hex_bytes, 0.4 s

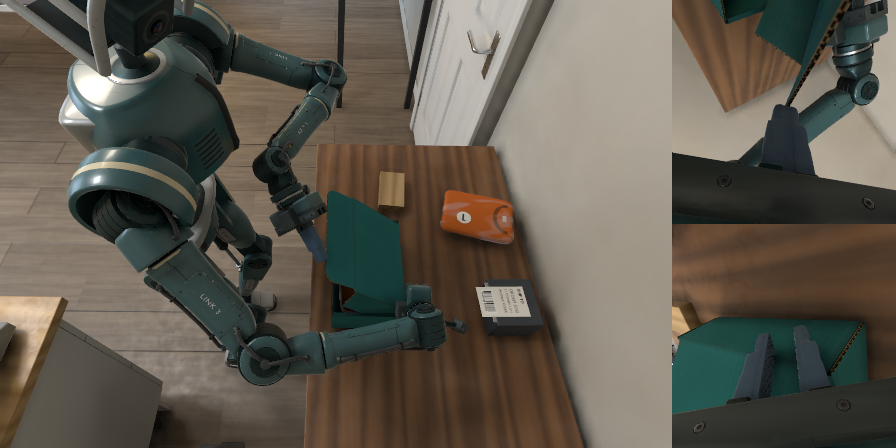R 190 880 366, 4 81 59, -2 59 -81, 20. L -21 709 391, 48 54 -70, 74 -67 -1, 0. Base. Camera 959, 1 83 55, 100 -1 0

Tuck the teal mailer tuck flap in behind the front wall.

800800800800800800D1E8037EC80778C80585AFFF800800800
